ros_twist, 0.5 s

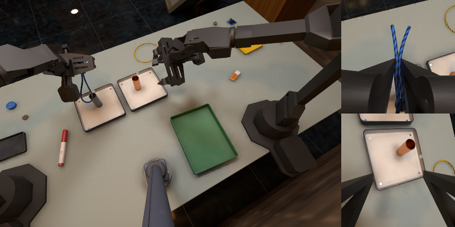R 308 -90 950, 33 41 -85, 93 2 37, 66. L 403 167 953, 55 -8 -83, -15 -99 -1, 7. Camera -100 -18 1448, 43 -13 -89, -28 -96 0

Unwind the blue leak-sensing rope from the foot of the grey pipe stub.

right_twist: {linear: {x: 0.000, y: 0.000, z: -0.001}, angular: {x: 0.00, y: 0.00, z: 0.00}}
right_gripper: {position: 0.066}
left_twist: {linear: {x: -0.016, y: -0.004, z: 0.068}, angular: {x: -0.01, y: 0.00, z: 0.00}}
left_gripper: {position: 0.003}
